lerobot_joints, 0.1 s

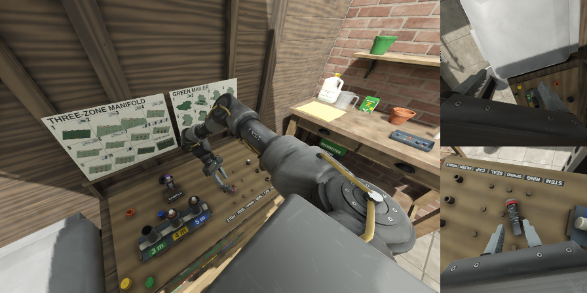R joints 93 21 -141 72 -75 34 -69, 467 -378 77, -52 -20 -83, -37 93 0, 39. L joints 141 46 -132 121 -72 27 -151, 440 354 346, 0 0 -100, 80 -60 0, 110. Torso joints 817. Base. Camera 115 -56 693, 58 -51 -64, -66 -75 0
{"right_j1.pos": 93.1, "right_j2.pos": 20.8, "right_j3.pos": -141.3, "right_j4.pos": 71.6, "right_j5.pos": -75.2, "right_j6.pos": 33.7, "right_j7.pos": -69.2, "right_grip.pos": 36, "left_j1.pos": 140.5, "left_j2.pos": 46.4, "left_j3.pos": -131.6, "left_j4.pos": 120.7, "left_j5.pos": -71.7, "left_j6.pos": 27.0, "left_j7.pos": -150.7, "left_grip.pos": 100, "t1.pos": 816.6, "forward.pos": 0.0, "left.pos": 0.0, "turn_left.pos": 0.0}

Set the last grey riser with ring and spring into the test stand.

{"right_j1.pos": 91.7, "right_j2.pos": 20.3, "right_j3.pos": -141.4, "right_j4.pos": 70.2, "right_j5.pos": -74.5, "right_j6.pos": 33.5, "right_j7.pos": -69.3, "right_grip.pos": 36, "left_j1.pos": 140.5, "left_j2.pos": 46.4, "left_j3.pos": -131.7, "left_j4.pos": 120.6, "left_j5.pos": -71.7, "left_j6.pos": 27.0, "left_j7.pos": -150.8, "left_grip.pos": 100, "t1.pos": 816.5, "forward.pos": 0.0, "left.pos": 0.0, "turn_left.pos": 0.0}
